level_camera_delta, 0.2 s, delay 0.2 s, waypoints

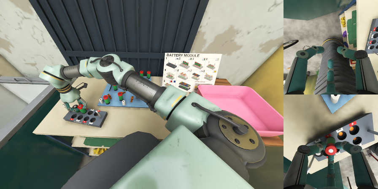R -381 485 346, 1 100 1, 38 1 -93, 25, tips 0 -20 145, 18 10 146, -17 10 145. L -478 328 14, 0 100 0, -22 0 98, 40, tips 0 28 146, 24 -15 146, -24 -14 146. Base. Head -37 47. Camera 1391, 0 73 68, 100 0 0

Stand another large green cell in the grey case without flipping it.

R500516500499500500486t500523487i470483479m528484481 L501500500500501500501t500500500i501500500m500500500 B500500500 E501500
